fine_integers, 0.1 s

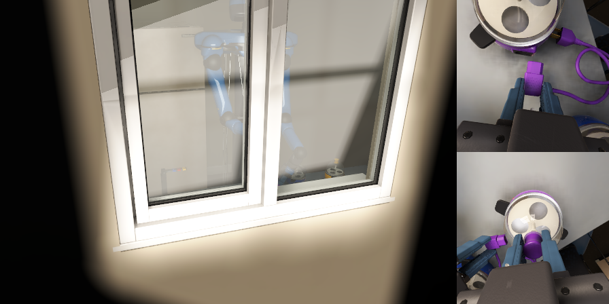R 467 55 134, 1 1 -100, -23 -97 -1, 26. L 453 179 54, -14 -44 -89, -97 22 5, 26. Base. Camera 2462 -225 1094, -92 4 -39, 4 100 0
46680,5548,13392,-31136,3581,-193,2632,45315,17884,5389,17119,-21151,3628,2596,0,0,0

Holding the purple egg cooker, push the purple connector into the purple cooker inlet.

46569,5352,11677,-31182,3536,-64,0,47012,17234,4203,17173,-21157,3632,0,24,13,2
